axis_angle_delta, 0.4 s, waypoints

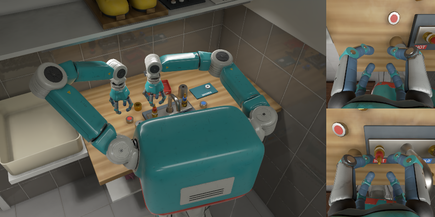R 402 70 958, 1 -1 -100, -53 -85 0, 40, tips 0 -27 123, 26 0 123, 0 26 123, -26 0 123. L 361 230 987, 0 -1 -100, 84 -54 0, 38, tips 0 26 123, 25 0 123, 0 -26 123, -26 0 123. Base. Camera -542 255 1857, 69 -17 -70, -24 -97 0

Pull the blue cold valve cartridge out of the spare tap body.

right position: 0.9 -4.2 5.7; rotation: -0.49 0.73 0.48 0.1; gripper: 4.4; thumb: 0.0 -0.1 0.0; index: 0.2 0.0 0.0; middle: 0.0 0.3 0.0; ring: -0.3 0.0 0.0
left position: 0.0 0.0 0.0; thumb: 0.0 -0.1 0.0; index: 0.1 0.0 0.0; middle: 0.0 0.0 0.0; ring: 0.0 0.0 0.0
base: 0.0 0.0 0.0
